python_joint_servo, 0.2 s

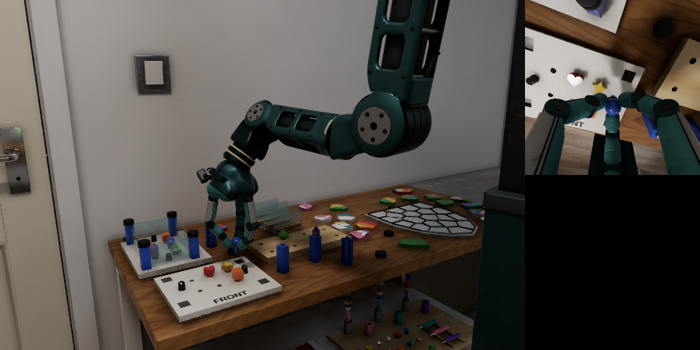R joints -5 1 95 36 -78 113, 406 90 77, 0 -1 -100, -35 -94 1, 16, tips 0 -16 152, 15 8 152, -14 8 152. Torso joints 806. Base. Camera -233 516 381, 77 -60 -22, -62 -78 -3
arm.servo_j([-0.083, 0.011, 1.651, 0.629, -1.368, 1.970])
arm.gripper.move(0.016)
arm.move_thumb(0.000, -0.016, 0.152)
arm.move_index(0.015, 0.008, 0.152)
arm.move_middle(-0.014, 0.008, 0.152)
torso.move(0.806)
base.move(0.000, 0.000, 0.000)

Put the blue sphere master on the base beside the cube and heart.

arm.servo_j([-0.232, -0.017, 1.668, 0.638, -1.356, 1.974])
arm.gripper.move(0.001)
arm.move_thumb(0.000, -0.008, 0.149)
arm.move_index(0.004, 0.003, 0.147)
arm.move_middle(-0.003, 0.002, 0.147)
